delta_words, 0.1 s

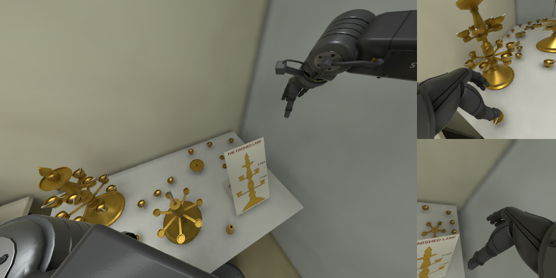R 239 233 371, 0 100 0, 32 0 95, 81, tips 13 -10 103, 18 89 104, 3 90 105, -11 90 102, -24 88 86. L -591 580 61, 36 93 -3, -16 3 -99, 50, tips 13 -8 105, 20 -70 105, 5 -70 106, -8 -34 55, -18 -33 50. Base. Camera 1439, 0 72 70, 100 0 0

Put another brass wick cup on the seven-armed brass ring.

R right 0 tipaway 0 L left 30 down 58 near 3 tipnear 1 ccw 8 tipleft 5 open 1t500500500i500500500m500500500r500500500l500500499 B500500500
